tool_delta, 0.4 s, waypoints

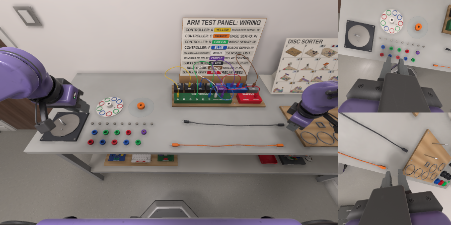R 500 469 306, 32 94 14, 72 -34 61, 21. L -291 351 296, 0 93 37, 100 0 0, 21. Head 0 52. Camera 596, 0 78 62, 100 0 0

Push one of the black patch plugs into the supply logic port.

R492500508493475465500 L500500500
